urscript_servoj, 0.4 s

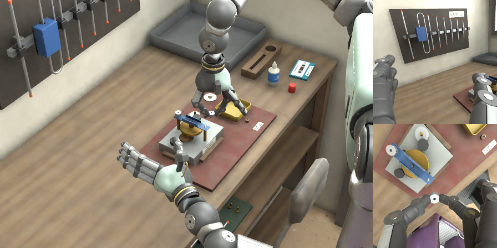R joints 115 36 -115 118 -71 13 -34, 464 -164 162, 0 2 -100, -92 -40 -1, 11, tips 0 -16 145, 23 78 145, 0 13 147, -23 87 141. L joints 0 9 5 114 -49 0 101, 577 72 225, 66 -74 14, -70 -67 -24, 126, tips 0 76 145, 23 -74 147, 0 -74 147, -23 -74 147. Torso joints 679. Base. Camera 278 1133 1249, 15 -74 -65, -98 -19 -1
servoj([2.0133, 0.6355, -2.0073, 2.0627, -1.2438, 0.2314, -0.5932]) # right
rq_move(233) # right
set_thumb([0.000, -0.016, 0.145]) # right
set_index([0.023, 0.078, 0.145]) # right
set_middle([0.000, 0.013, 0.147]) # right
set_ring([-0.023, 0.087, 0.141]) # right
servoj([0.0001, 0.1563, 0.0864, 1.9925, -0.8638, -0.0069, 1.7563]) # left
rq_move(0) # left
set_thumb([0.000, 0.076, 0.145]) # left
set_index([0.023, -0.074, 0.147]) # left
set_middle([0.000, -0.074, 0.147]) # left
set_ring([-0.023, -0.074, 0.147]) # left
set_torso([0.679])
set_base([0.000, 0.000, 0.0000])

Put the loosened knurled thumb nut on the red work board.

servoj([1.9814, 0.6385, -2.0140, 2.0939, -1.2208, 0.1883, 0.2920]) # right
rq_move(255) # right
set_thumb([0.000, -0.003, 0.140]) # right
set_middle([0.000, -0.007, 0.137]) # right
servoj([-0.0006, 0.1561, 0.0860, 1.9907, -0.8633, -0.0056, 1.7541]) # left
set_base([0.000, 0.000, 0.0001])
